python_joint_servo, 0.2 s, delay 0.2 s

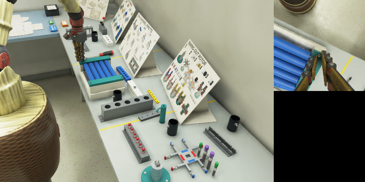R joints -55 37 31 72 0 40 26, 409 544 124, 0 0 -100, -49 87 0, 13. Torso joints 338. Base. Camera 205 -851 886, 31 75 -59, 93 -36 3
arm.servo_j([-0.963, 0.638, 0.548, 1.252, -0.003, 0.693, 0.455])
arm.gripper.move(0.013)
torso.move(0.338)
base.move(0.000, 0.000, 0.000)

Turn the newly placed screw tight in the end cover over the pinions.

arm.servo_j([-0.973, 0.640, 0.547, 1.251, -0.002, 0.694, -0.534])
